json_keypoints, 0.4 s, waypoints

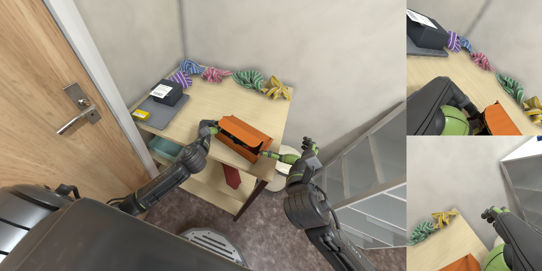R 453 -112 925, 72 57 -39, 62 -79 0, 96, tips 15 -32 110, 21 126 109, 4 128 110, -12 126 109, -30 121 88. L 526 108 864, 77 -57 -29, -60 -80 0, 0, tips 16 -38 125, 17 -51 125, 6 -45 63, -11 -43 56, -22 -42 51. Base. Camera 91 26 1336, 59 22 -78, 35 -94 0
{"right": {"points": [365.7, -179.5, 972.0, 416.8, -66.0, 924.5, 488.3, -157.3, 924.8], "thumb": [14.8, -32.0, 110.0], "index": [21.2, 126.3, 109.0], "middle": [4.0, 127.9, 109.8], "ring": [-12.4, 125.5, 108.7], "little": [-29.7, 121.3, 87.9]}, "left": {"points": [434.2, 176.6, 898.7, 520.1, 99.8, 863.8, 532.1, 115.8, 863.9], "thumb": [16.2, -38.2, 124.7], "index": [16.7, -50.9, 125.3], "middle": [6.3, -44.8, 62.9], "ring": [-10.5, -43.1, 56.1], "little": [-22.2, -42.0, 50.5]}, "base": [0.0, 0.0, 0.000]}

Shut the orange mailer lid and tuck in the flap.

{"right": {"points": [396.8, -185.3, 1002.1, 411.9, -69.6, 937.6, 502.6, -141.8, 933.7], "thumb": [14.9, -26.9, 113.1], "index": [21.1, 123.9, 110.7], "middle": [4.1, 124.9, 111.5], "ring": [-12.5, 125.3, 108.9], "little": [-29.8, 121.3, 88.0]}, "left": {"points": [434.5, 176.6, 898.0, 520.2, 99.6, 863.0, 532.4, 115.8, 863.1], "thumb": [15.1, -57.8, 116.9], "index": [19.9, -35.2, 118.7], "middle": [6.4, -44.3, 63.0], "ring": [-10.7, -43.3, 56.0], "little": [-21.7, -41.6, 50.8]}, "base": [-0.2, 0.0, -0.001]}
